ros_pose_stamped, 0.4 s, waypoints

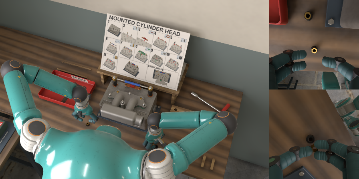R 301 -163 18, 0 1 -100, -80 60 0, 2, tips 0 -12 129, 12 9 131, -12 7 131. L 331 193 47, 0 0 -100, -8 -100 0, 27, tips 0 23 129, 12 -22 131, -12 -22 131. Base. Camera -427 -299 1531, 55 17 -82, 27 -96 -2
right_pose: {position: {x: 0.3010, y: -0.1628, z: 0.0178}, orientation: {x: -0.445, y: 0.896, z: 0.003, w: 0.003}}
right_gripper: {position: 0.0021}
right_thumb: {thumb_x: 0.0000, thumb_y: -0.0117, thumb_z: 0.1287}
right_index: {index_x: 0.0115, index_y: 0.0085, index_z: 0.1307}
right_middle: {middle_x: -0.0115, middle_y: 0.0065, middle_z: 0.1307}
left_pose: {position: {x: 0.3310, y: 0.1926, z: 0.0470}, orientation: {x: -0.999, y: 0.042, z: -0.001, w: 0.000}}
left_gripper: {position: 0.0275}
left_thumb: {thumb_x: 0.0000, thumb_y: 0.0229, thumb_z: 0.1294}
left_index: {index_x: 0.0115, index_y: -0.0216, index_z: 0.1310}
left_middle: {middle_x: -0.0115, middle_y: -0.0218, middle_z: 0.1309}
base: {forward: 0.0000, left: 0.0000, turn_left: 0.000}

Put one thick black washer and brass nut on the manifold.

right_pose: {position: {x: 0.3007, y: -0.1732, z: 0.0143}, orientation: {x: -0.445, y: 0.896, z: 0.003, w: 0.003}}
right_gripper: {position: 0.0000}
right_thumb: {thumb_x: 0.0000, thumb_y: -0.0088, thumb_z: 0.1275}
right_index: {index_x: 0.0115, index_y: 0.0051, index_z: 0.1290}
right_middle: {middle_x: -0.0115, middle_y: 0.0030, middle_z: 0.1287}
left_gripper: {position: 0.0272}
left_thumb: {thumb_x: 0.0000, thumb_y: 0.0227, thumb_z: 0.1293}
left_index: {index_x: 0.0115, index_y: -0.0215, index_z: 0.1311}
left_middle: {middle_x: -0.0115, middle_y: -0.0217, middle_z: 0.1310}
base: {forward: 0.0000, left: 0.0001, turn_left: 0.000}
